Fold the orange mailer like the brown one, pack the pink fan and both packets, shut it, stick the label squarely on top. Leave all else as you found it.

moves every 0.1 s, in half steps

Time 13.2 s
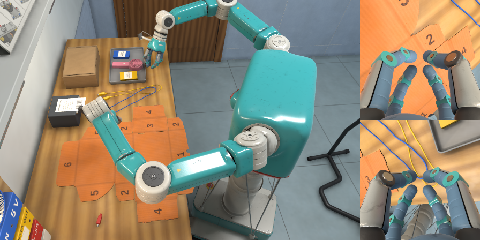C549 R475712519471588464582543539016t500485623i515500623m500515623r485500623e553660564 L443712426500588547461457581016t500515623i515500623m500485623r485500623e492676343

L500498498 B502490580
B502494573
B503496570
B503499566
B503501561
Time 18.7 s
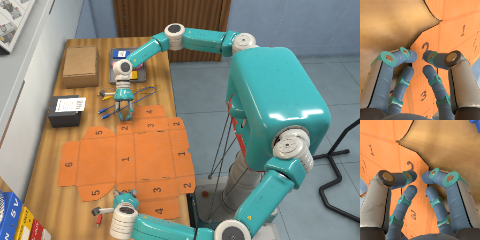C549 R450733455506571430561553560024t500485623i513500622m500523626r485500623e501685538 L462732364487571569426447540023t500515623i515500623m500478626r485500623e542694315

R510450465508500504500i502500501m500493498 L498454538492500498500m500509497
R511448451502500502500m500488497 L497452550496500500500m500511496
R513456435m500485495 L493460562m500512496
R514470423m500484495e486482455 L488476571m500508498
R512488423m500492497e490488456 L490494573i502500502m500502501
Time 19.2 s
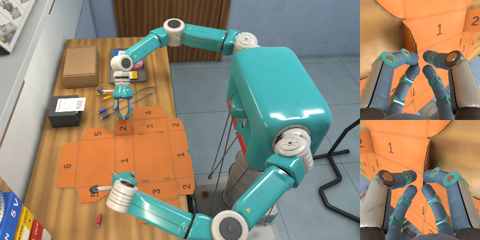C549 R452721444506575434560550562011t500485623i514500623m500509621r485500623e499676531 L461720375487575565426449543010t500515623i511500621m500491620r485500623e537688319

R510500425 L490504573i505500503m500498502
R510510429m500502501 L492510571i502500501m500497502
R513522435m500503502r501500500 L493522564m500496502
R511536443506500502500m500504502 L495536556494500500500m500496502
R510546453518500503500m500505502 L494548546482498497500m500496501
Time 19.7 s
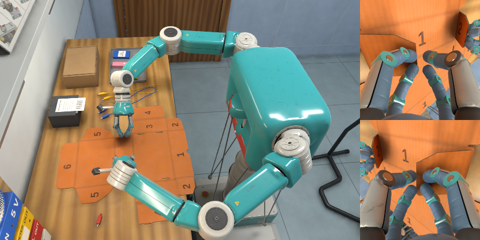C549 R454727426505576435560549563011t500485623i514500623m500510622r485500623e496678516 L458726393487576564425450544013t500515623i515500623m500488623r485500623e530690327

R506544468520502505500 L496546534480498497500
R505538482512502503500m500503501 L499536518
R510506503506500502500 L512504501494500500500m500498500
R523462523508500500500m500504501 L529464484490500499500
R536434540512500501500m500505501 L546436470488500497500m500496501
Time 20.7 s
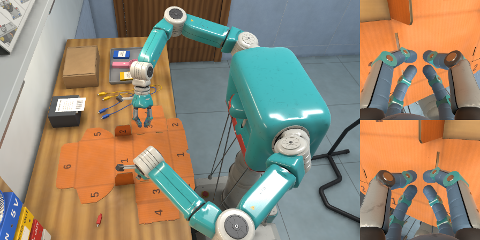C549 R474722441501590456560535572017t500485623i514500623m500515623r485500623e500659529 L481722384489590542423465553017t500515623i515500623m500485623r485500623e542679313

R577506562514500501500e524460547 L592506461488500497500
R575506562514500501500e527464549 L592508461486500497500
R575508564514500501500 L590508461486500497500
R575512562514500501500 L590510461486500497500
R567528551514500501500 L578526468488500497500
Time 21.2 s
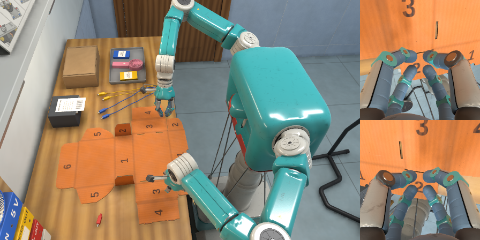C549 R493725457499594467559527576016t500485623i514500623m500515623r485500623e508650542 L504725374490594531422473556016t500515623i515500623m500485623r485500623e559672302

R550552535514500501500 L555552481488500499500
R529558519510500499500 L532558492490500499500
R510542505 L512540499
R504520500502500500500 L504520502
R502506500
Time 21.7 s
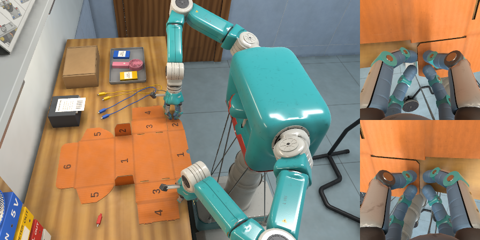C549 R502737463498597475560521578015t500485623i514500623m500513622r485500623e506653541 L514737370491597523421479558016t500515623i514500623m500485623r486500623e563675301

hold
Rm500502501
Rm500502502
R502502494i501500501m500503502 L502500504
R499500484500498500500 L503498512500498498500i502500501
R499500482492496498500 L503498514508498500500
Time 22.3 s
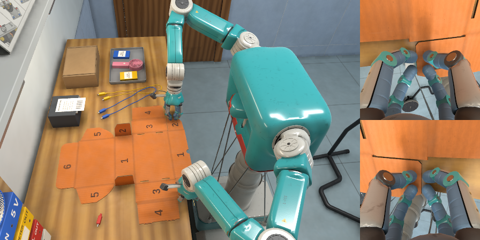C549 R502737462498597476559521578014t500485623i514500623m500513622r486500623e506653540 L515737371492597523421479558016t500515623i514500623m500485623r486500623e562675301

R497498490478496495500m500504502e508516530 L502496508522500503500
R500498496466498494500e517528551 L500496504534502506500i501500501
R502498498460498494500 L500496502538504506500
R502498498460496494500 L500496502538504506500i499500501
R502498498462496494500 L500494504538502508500m500503499
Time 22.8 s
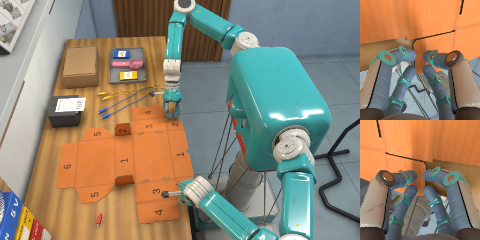C549 R501736462504587450559538571017t500485623i516500624m500516623r486500623e511660553 L515736371489587548423462551018t500515623i517500623m500483624r486500623e574675297

R502498496462498496500 L500494504540502508500i498500501
R500496496460498496500i498500499m500500501 L498494504540502506500i497500500m500504499
R500492494468498496500 L498490504530502506500
R500484492484500499500 L498484508i496500499m500505499
R501472484498500502500i497500499m500499501 L497474516502500502500i495500499m500506498
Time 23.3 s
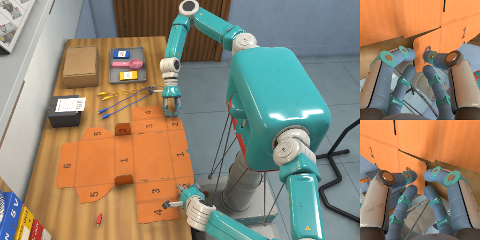C549 R501734463508571430560553560020t500485623i516500623m500518624r486500623e517669564 L515734370486571569425446539019t500515623i517500625m500483624r485500623e582676295

R505460476508502502500 L497462524492500498500
R506454466508502502500i499500500m500493499e480456465 L496454534492500498500i495500498
R508450454i501500500m500489497e480462465 L494454546i495500498m500507498
R511456439m500487496e474472455 L491462557502500500500e462500508
R508470427m500488497e467478448 L489472565i498500499
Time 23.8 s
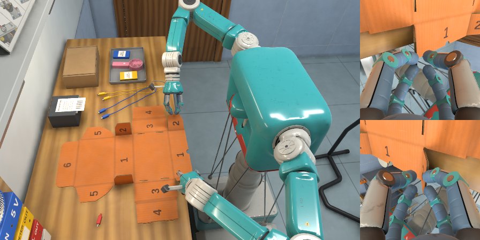C549 R503722455506575434559550563014t500485623i514500623m500513622r486500623e514659557 L514722378486575565425449542011t500515623i510500621m500490621r485500623e576672297

R508486425e463482436 L488484571m500499502
R510500427m500501502e462488430 L490498573i504500502m500497503
R510508429498500500500m500503502e464496428 L490512571i505500502m500495503
R513524435m500503501e468500430 L491524567m500495502
R511536443506500502500m500504501 L493536558494500500500m500495502
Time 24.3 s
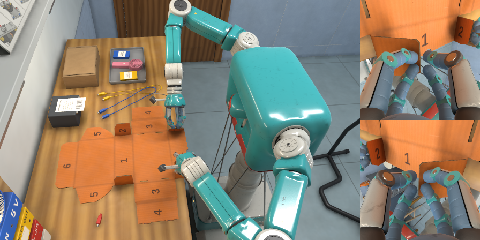C549 R505724436506574433560551562012t500485623i515500623m500510623r486500623e504657538 L511724397486575565424449542013t500515623i513500623m500489623r485500623e559678302

R510546453520500503500m500504501 L495546548482500497500m500495502
R506546466520502505500m500504501 L496546532480500497500
R505538482510502503500m500504501 L499538518488500499500m500496501
R488504499506500502500t500492500i508500500m500512500r491500500 L490506499492498498500t500508500i508500500m500488500r492500500
R463462512512500499500t500488500i515500501m500520501r488500500 L469462478488498497500t500512500i514500501m500480501r488500500
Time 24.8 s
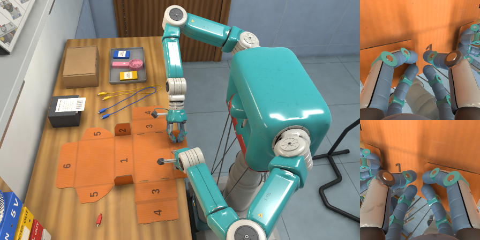C549 R505733429504582444559544568017t500483623i515500622m500514622r484500623e500657523 L509733403487583555423457547017t500516623i515500623m500486623r484500623e547682309

R441430523516502501500t500490500m500521501r489500500 L452432460486500497500m500479500
R438424535516502501500i507500501m500516500 L451424448484500497500i508500500m500485499
R441440551516500501500m500504500 L460440432484500497500i503500500m500497500
R444466571518500501500m500496500 L466466416484500495500m500504500
R446490583518500501500m500493500 L473490405484498495500m500507500
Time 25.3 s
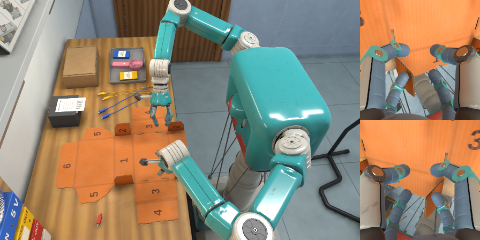C549 R489719442503590457559533574045t500474623i527500623m500532623r474500623e504651532 L497719387491590542422468553045t500526623i527500623m500468623r474500623e549672309

R448502587516500501500 L479502403484500497500e525484487
R451508589518502501500 L483508401484500497500m500503500
R453510591518502501500 L483510399482500495500
R459516590518500501500 L489516400482500495500
R467522592518500501500e514502531 L497522404482498497500
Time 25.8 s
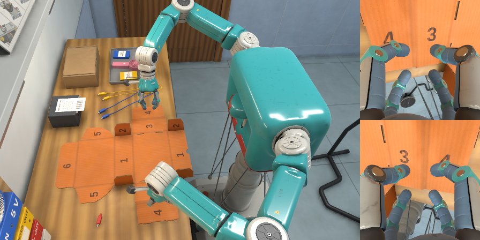C549 R476722466503596472559521578040t500474623i527500624m500527623r473500623e507653542 L492721359495596528420479557040t500527623i527500623m500473623r474500623e555670305

R478540577518500501500e507506520 L504540420484498497500
R489566551518500501500e494518500 L507566450484500495500
R497572524514500501500 L503570476486500497500
R500546506 L500548494
R502520500 L502520502
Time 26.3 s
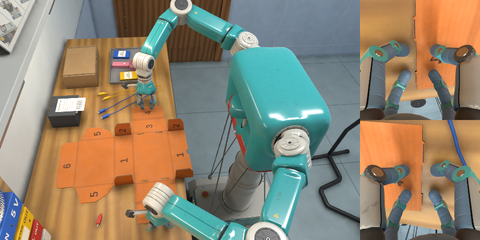C549 R472736479502599485559511580040t500474623i527500623m500527623r473500623e506657543 L492736346498599516419489558040t500527623i527500623m500473623r474500623e557674304

L504504502500500500500
hold
Lm500499501
Rm500501501
R503504490 L500502508
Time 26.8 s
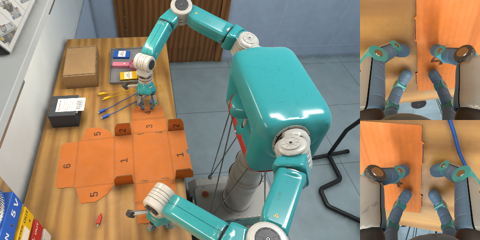C549 R472736479502599485559511580039t500474623i526500623m500526622r473500623e506657543 L492736346497599515419489558039t500527623i526500623m500474623r474500623e557674304

R503502476500502498500 L497502520m500498501
R503500474490502497500 L497500522510502499500
R501496486476500495500m500501501 L499496512524502503500
R502494498466500494500 L502494504534500504500
R502494500462500494500i501500500 L502494502538500506500m500499501
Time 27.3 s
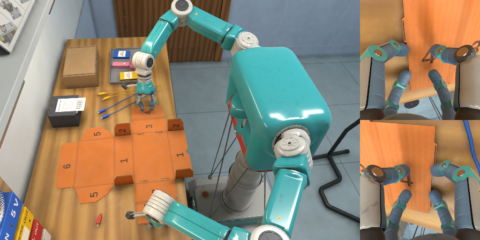C549 R472735475505596471560520577040t500474623i527500623m500527623r473500623e507660547 L491735349496596529420480557041t500527623i528500623m500473623r474500623e559675303

R502494500462500494500m500500501 L502492502538500506500
R502492500462500494500 L500492502538500506500
R502490500460500496500 L500490502538500506500
R502490500460500496500m500499501 L502488502540500508500i498500500
R502482498470500496500i499500500 L500480504532500506500i497500500m500502500
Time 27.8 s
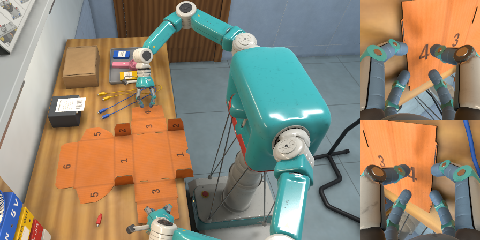C549 R472733477510578439562544565042t500474623i528500623m500529624r473500623e513670559 L492733347491578562422456544043t500527623i529500624m500471624r474500623e566679299

R503468490484500499500m500497500 L499468510i496500500m500503500
R503452480 L497454522m500504500
R506440466m500491498 L498442536i495500499m500505499
R509438449m500488498e489466479 L495440550
R513448435496502498500m500486497 L493450564m500506499
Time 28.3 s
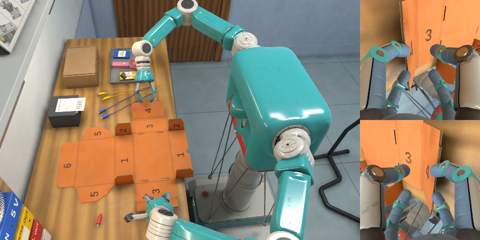C549 R473720471510577436561546564045t500474623i526500623m500533624r473500623e514666559 L491720354490577564422455543041t500527623i526500623m500472623r474500623e566676299

R508472460502502500500m500486497 L496474538498500500500i497500499
R497506516514502503500m500489498 L503506482486500497500m500504500e500486502
R493530550524502505500m500497500 L507530450476500495500i501500500m500501500e504486500
R495546552528500505500m500504501 L511544451472500497500i502500500m500498500
R498556532524500505500m500506501 L508556468476500497500i503500500
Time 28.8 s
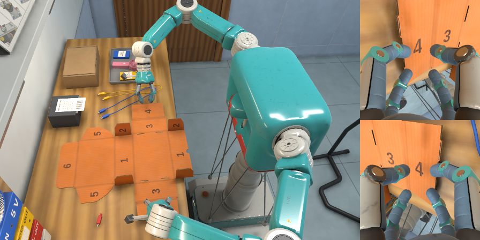C549 R472725476508586449561536570034t500474623i526500623m500522622r473500623e513662556 L492725349493586551421464550038t500527623i525500623m500476623r474500623e565674300

R499556510518500503500 L501558488482500497500
R502542500512500501500 L500542502488500499500
R502518498506500502500 L502516504494500500500
hold
hold
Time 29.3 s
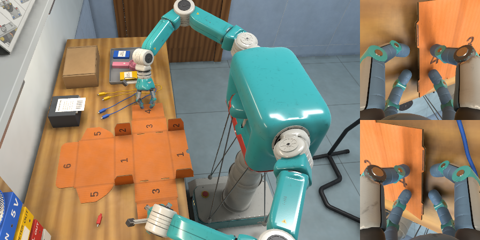C549 R472735477506591458561530574039t500474623i526500623m500526623r473500623e510664553 L492734347494591542421470553040t500527623i527500623m500474623r474500623e563676301

hold
R503496486 L499498516
R507492472502500500500 L500494532498500500500
R507480472508500502500 L498480532492500498500
R505466478514500503500 L497464524486500497500
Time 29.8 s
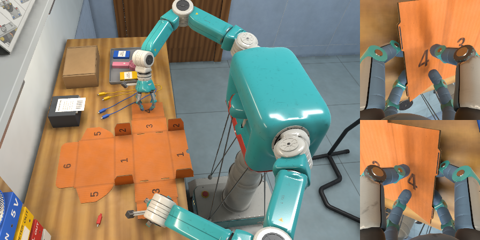C549 R472732473505592462560527575039t500474623i527500623m500526623r473500623e509662550 L491732352494592538420473554040t500527623i527500623m500474623r474500623e560675302

R505452480516500503500 L499452520484500497500
R507444478516500501500 L499446520484500497500
R507438472510500501500 L497440526490500499500
R506436466 L496436536
R510434453e496468466 L495434548i499500501
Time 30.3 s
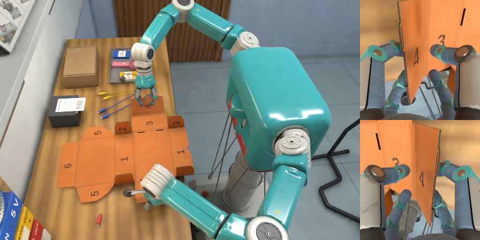C549 R473719466504596471560521577040t500474623i527500623m500527623r473500623e507653542 L490719358496596529420480556040t500527623i528500623m500473623r474500623e555669305

R511434443e496464456 L493434556
R513440433502500500500 L491442565498500500500
R514452427504500500500 L490452573496500500500
R514462419508500502500 L488462581492500498500i498500499e446472547
R516472415510500501500i498500499m500499500 L489472587490500497500e441472557
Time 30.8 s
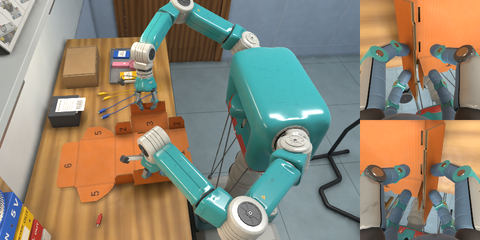C549 R477704445504597476560517578040t500474623i527500623m500528623r473500623e505644526 L487704379497597524420483557040t500527623i527500624m500473623r474500623e543663315

R517486411512500501500i499500500 L489486589488500499500e437482565
R515498413512500503500 L489498587488500499500
R516510417510500503500 L488510583490500499500
R514512431506500504500t500504500m500499500r504500500 L490512569494500498500t500495500m500504500r504500500
R509486485505502510500t500505500m500501500r505500500 L495486518494500498500i499500500m500505500r505500500
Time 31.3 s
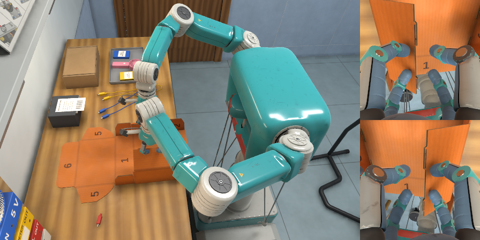C549 R480705425501599485559511580038t500475623i527500623m500527623r475500623e504644500 L484705399499599515420490559037t500524623i526500623m500474623r475500623e528660332

R508456542503502518500t500505500m500501500r505500500 L496458464494500494500t500495500i500500501m500505500r505500500
R526450567503502520500t500505500m500501500r505500500 L481454441494500494500t500496500i501500500m500505500r505500500
R547466566505502520500t500506498i490500497m500489497r509500497 L459470440494502492500t500496498i495500498m500505498r505500498
R561492555505502520500t500506497i488500496m500487496r510500496 L439488447494502492500t500493497i488500496m500510496r510500496
R570516542505500520500t500506497i487500496m500487496r510500496e532456532 L432504458492500494500t500493497i487500496m500510496r510500496
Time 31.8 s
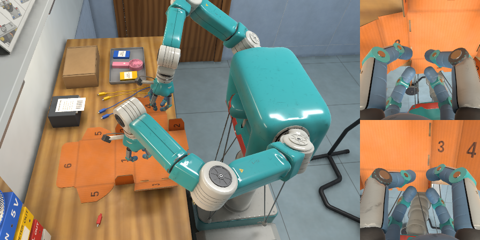C549 R488698440483598489558519579024t500483622i520500621m500521621r484500621e511631515 L475698386505599510420498560023t500518622i522500622m500482622r483500622e527657335

R574538528505500520500t500498502i499500502m500499502r497500502 L436524467492500494500t500501501i500500501m500500501r499500501
R571554516505502520500t500500501i499500500m500499500r501500500 L445542473492500492500t500502501i501500501m500499501r499500501
R567564511505502520500t500512494i484500491m500484491r516500490 L459562482492500492500t500492496i488500494m500512494r512500494
R559560509505502518500t500498501i502500502m500501502r496500502 L476568493492500494500t500502502i500500502m500497502r496500502
R538536504503500512500 L490544499t500498500i496500499m500504499r503500499
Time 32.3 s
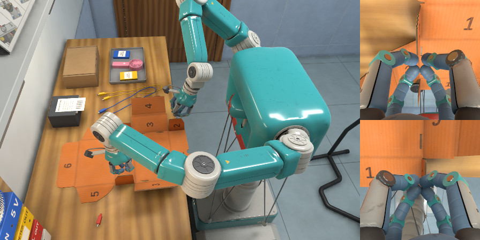C549 R507713445464593494554526580010t500488621i511500620m500512620r491500619e516624508 L462712380513599502420509559012t500514621i513500620m500489620r489500620e520664346

Lt500507503i507500504m500491504r490500504
Ri505500502
hold
Rm500501500
Lr499500501
R502498502
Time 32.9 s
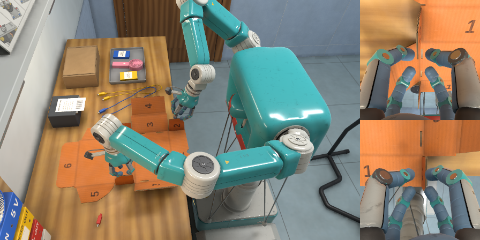C549 R507714445463593494554527580023t500481623i518500623m500518623r482500623e516624507 L461713380512599502420509559024t500519623i518500623m500482623r481500623e520665346

L504496502
hold
hold
hold
R498514506 L506514496
R495530512500502500500 L510532495500502500500
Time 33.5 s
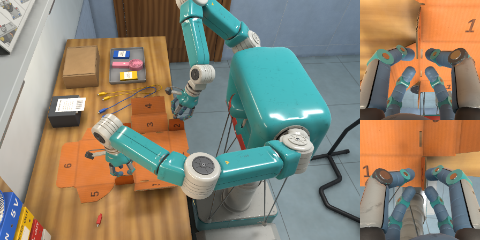C549 R507715446463593494554527580023t500481623i518500623m500519623r482500623e515624507 L462714380512599502420509559024t500519623i519500623m500482623r481500623e520666345

R490542507 L510546497
R486544497t500505500i495500500m500495500r505500500e483526477 L508548502t500496500i496500500m500503500r505500500
R485540489 L506544504t500495500m500504500
R489532487t500505500i495500500m500494500r506500500 L506534506i495500500r506500499
R496518492t500505500i494500500m500494500r506500500 L504518504t500495500i495500500m500504500r506500499
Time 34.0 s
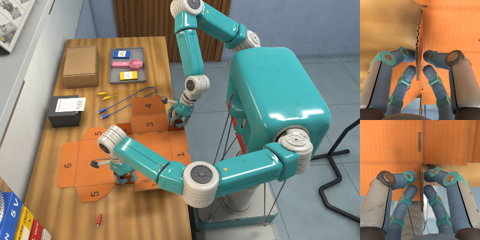C549 R503726445463593494555527579016t500486623i515500624m500515624r485500624e511631502 L463726380512599502420509560018t500515623i516500623m500484623r485500624e520672343

Rt500505500i494500500m500494500r506500500 L502502502t500495500i495500500m500504500r505500500
Rt500505500i494500500m500494500r506500500 Lt500495500i495500500m500504500r505500500
Rt500506499i494500499m500495499r506500499 Lt500495500i495500500m500505500r505500500
Rt500502499i497500498m500496498r503500498 Lt500495500i494500500m500505500r505500500
R502498500502500498500t500511493i483500489m500482489r516500489 L502496500500500502500t500499499i498500499m500501499r502500499
